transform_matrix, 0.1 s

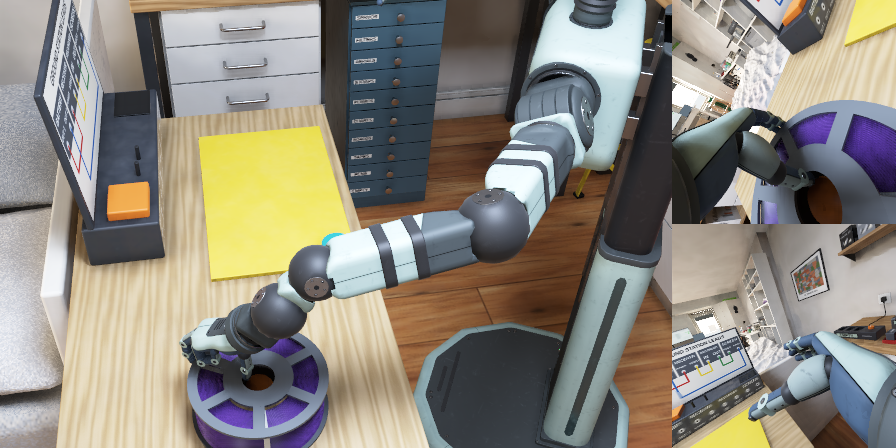R 492 -182 289, 52 81 -28, 86 -47 21, 81, tips 13 -10 103, 18 89 104, 3 90 105, -11 90 102. L 453 624 71, 5 -1 -100, -100 7 -5, 70, tips 13 1 104, 19 -82 105, 5 -81 105, -8 -36 47. Base. Camera 74 1264 974, 23 -72 -66, -95 -32 1
right matrix: -0.041 0.856 0.516 0.492 0.344 -0.472 0.811 -0.182 0.938 0.210 -0.275 0.289; gripper: 0.081; thumb: 0.013 -0.010 0.103; index: 0.018 0.089 0.104; middle: 0.003 0.090 0.105; ring: -0.011 0.090 0.102
left matrix: -0.074 -0.996 0.053 0.453 -0.997 0.074 -0.005 0.624 0.001 -0.053 -0.999 0.071; gripper: 0.070; thumb: 0.013 0.001 0.104; index: 0.019 -0.082 0.105; middle: 0.005 -0.081 0.105; ring: -0.008 -0.036 0.047
base: 0.000 0.000 0.000

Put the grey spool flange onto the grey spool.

right matrix: -0.042 0.856 0.516 0.492 0.343 -0.473 0.812 -0.182 0.938 0.211 -0.274 0.289
left matrix: -0.073 -0.996 0.051 0.451 -0.997 0.073 -0.005 0.624 0.001 -0.052 -0.999 0.070; gripper: 0.055; thumb: 0.013 -0.008 0.105; index: 0.019 -0.076 0.106; middle: 0.005 -0.078 0.106
